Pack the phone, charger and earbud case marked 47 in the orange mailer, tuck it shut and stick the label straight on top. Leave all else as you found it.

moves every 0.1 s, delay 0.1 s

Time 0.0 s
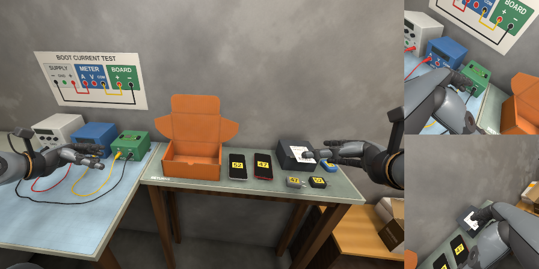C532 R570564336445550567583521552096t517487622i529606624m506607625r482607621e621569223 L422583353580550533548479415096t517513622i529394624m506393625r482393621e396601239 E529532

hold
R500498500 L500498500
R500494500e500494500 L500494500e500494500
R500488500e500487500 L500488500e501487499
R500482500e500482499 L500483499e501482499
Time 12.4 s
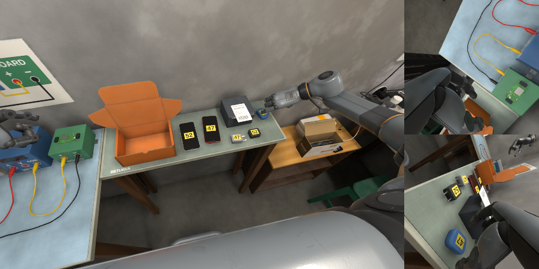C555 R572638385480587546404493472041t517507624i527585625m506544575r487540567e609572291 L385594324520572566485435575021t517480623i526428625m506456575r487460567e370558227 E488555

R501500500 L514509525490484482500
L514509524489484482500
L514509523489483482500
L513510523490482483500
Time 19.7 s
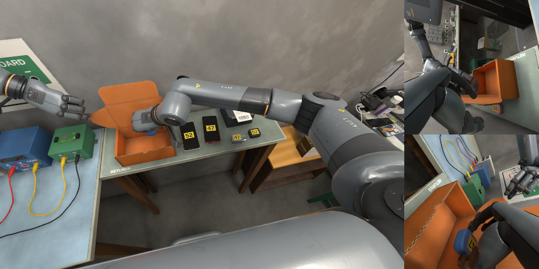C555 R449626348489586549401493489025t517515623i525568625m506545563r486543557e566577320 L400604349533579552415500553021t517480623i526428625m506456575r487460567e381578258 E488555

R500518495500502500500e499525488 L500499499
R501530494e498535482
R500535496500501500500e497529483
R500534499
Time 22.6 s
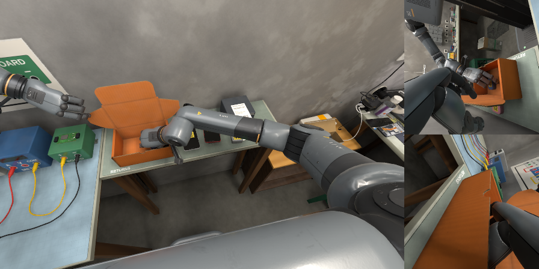C555 R450648346490587549401493491037t517511624i527584625m506544574r487541567e564594310 L400604349533579552415500553021t517480623i526428625m506456575r487460567e381577258 E488555

R499461500i500497500
R501452500t500496500i500501500e504483511
R514454500t500494500i500503500e516480509
R532464499e531482501
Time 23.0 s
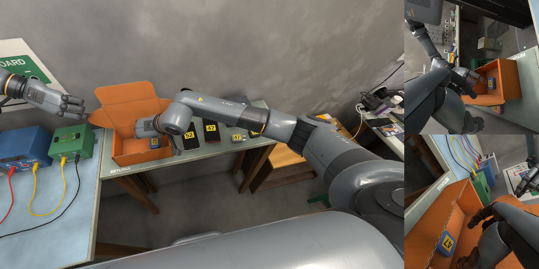C555 R450631346489586549401493491038t517510624i527584625m506544574r487541567e565589313 L400604349533579552415500553021t517480623i526428625m506456575r487460567e381578258 E488555

R545478499501501500500e543486492
R552490499502502500500e548487485
R554500500503502500500e549488479
R555507500504503500500e549486474
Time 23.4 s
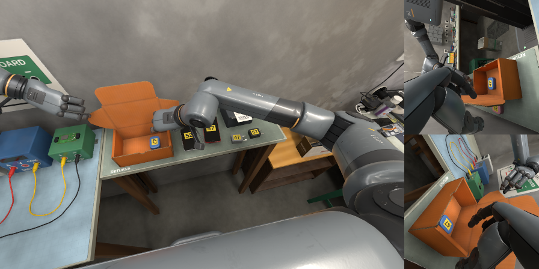C555 R470623346490585551401493493043t517506624i527587625m506544574r487541567e582583310 L400604349533579552415500553021t517480623i526428625m506456575r487460567e381578258 E488555

R554511501504503500500e546484471
R553512501503502500500e542480470
R552512501503502500500e537476471
R553514501503502500500e533471472
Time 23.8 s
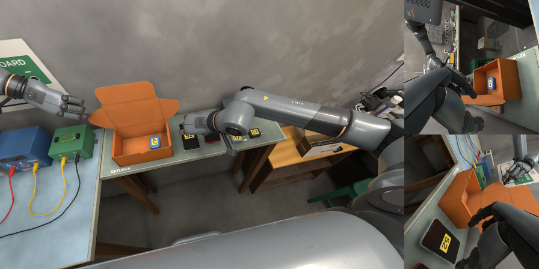C555 R496628347492582557400492496043t517506624i527587625m506544574r487541567e606572295 L400604349533579552415500553021t517480623i526428625m506456575r487460567e381578258 E488555

R553514500503502500500e528467473
R552514501503502500500e523466475
R542511501503502500500e516470482
R528508501
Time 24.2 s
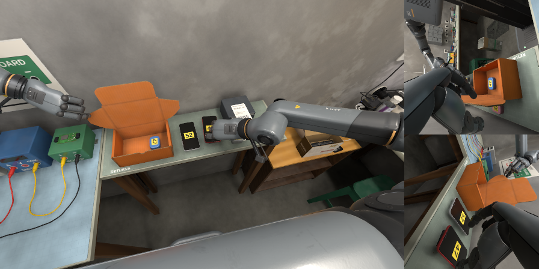C555 R516633347493579560400492499043t517506624i527587625m506544574r487541567e615561286 L400604349533579552415500553021t517480623i526428625m506456575r487460567e381577258 E488555

R519505501501501500500 L499500500
R517505501
R517505500501500500500
R518505500e497474507
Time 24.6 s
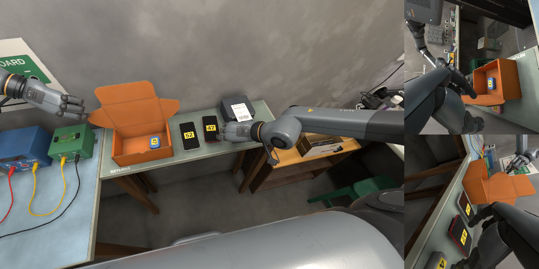C555 R525635347493578562400492500043t517506624i527587625m506544574r487541567e617553284 L400604349533579552415500553021t517480623i526428625m506456575r487460567e381577258 E488555

R524505500501501500500e495469508 L501500500e500499500
R528506501501501501500e496473504 Le500501500
R520506500501501500500e498485501
R508503499e500497499
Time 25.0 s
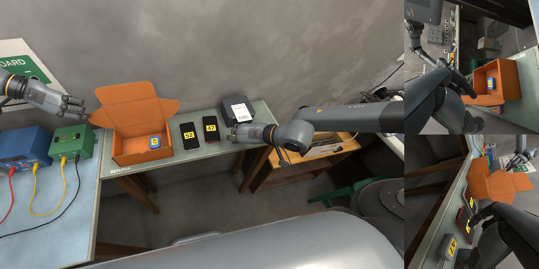C555 R535637348494577564400491501043t517506624i527587625m506544574r487541567e616541286 L400604349533579552415500553021t517480623i526428625m506456575r487460567e381578258 E488555

Re501499499
R500500499
hold
hold
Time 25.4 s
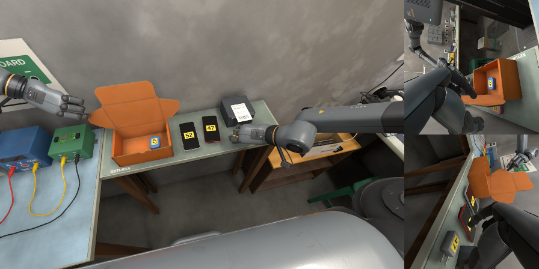C555 R536637348494577564400491501043t517506624i527587625m506544574r487541567e616540286 L400604349533579552415500553021t517480623i526428625m506456575r487460567e381578258 E488555

R498507504
R495516510
R495520511 L500500500
R497517508500499500500
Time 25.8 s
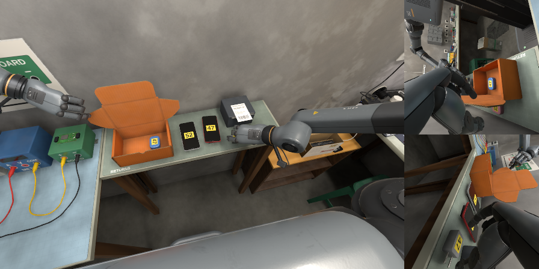C555 R534642351494577564400492501043t517506624i527587625m506544574r487541567e615543288 L400604349533579552415500553021t517480623i526428625m506456575r487460567e381578258 E488555

R499514506
R499513504
R500509502
hold
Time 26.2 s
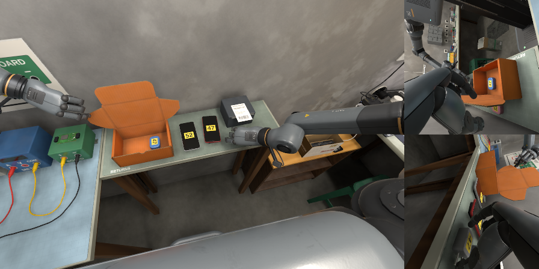C555 R534648353494577564400492500043t517506624i527587625m506544574r487541567e612548293 L400604349533579552415500553021t517480623i526428625m506456575r487460567e381577258 E488555

hold
hold
Rt500505500i499494500
Rt500510500i499489500
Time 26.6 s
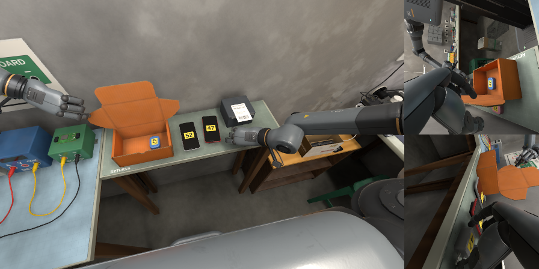C555 R534649353494577564400492500043t517506624i527587625m506544574r487541567e612549293 L400604349533579552415500553021t517480623i526428625m506456575r487460567e381578258 E488555

Rt500510500i499489500
Rt501508500i499489500
Rt501498500i500498500
Rt501505499i499493498m500500499r500500498
